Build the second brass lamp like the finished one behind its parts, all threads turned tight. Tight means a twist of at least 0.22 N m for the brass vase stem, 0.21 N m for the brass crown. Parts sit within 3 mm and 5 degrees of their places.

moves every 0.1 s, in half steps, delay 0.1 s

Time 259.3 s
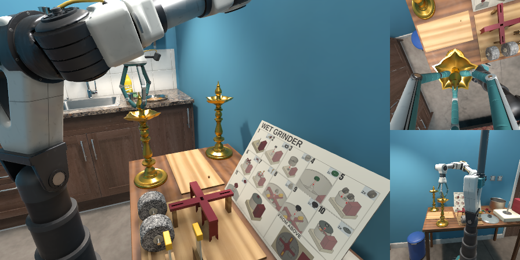C520 R445545448499600500446500416027t500481699i517510699m483510699e521462404

R497498500500636500500i488496497
R497498500500636500500e494474487
R497498500499638498500
R497498500500630500500
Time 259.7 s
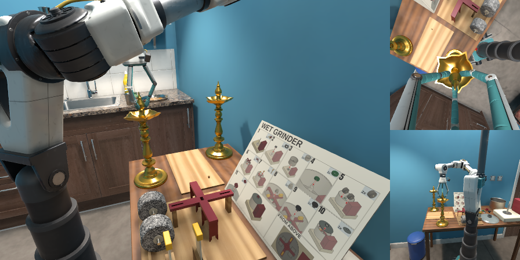C520 R445545448500600500402500479027t500481699i517511699m483510699e520458403

R497498500500594500500
R497498500500550500500
Rt500509498i487495496m511491496
hold
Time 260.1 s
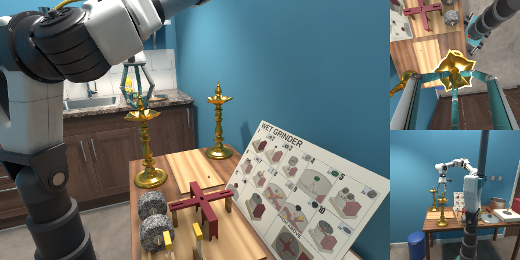C520 R445545448500600500407500538027t500481699i517511700m483510699e518455402

hold
R496498498500492500500t500507498i489496497m509493497
R496498498500478500500t500502499i496498499m503498499
R496498498500442500500t500499500i501500500m500501500
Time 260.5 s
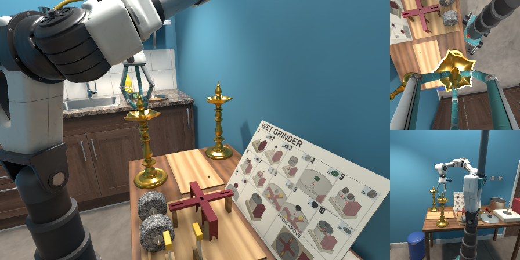C520 R445545448500600500408500538027t500481699i517511700m483509699e518454402

R497498500500406500500t500499500i502500500m499501500e512520499
R497498500501380502500t500498500i502501500m499502500
R497498500501368502500t500498500i502501500m499502500
R496498498501366502500t500495500i505502500m496503500
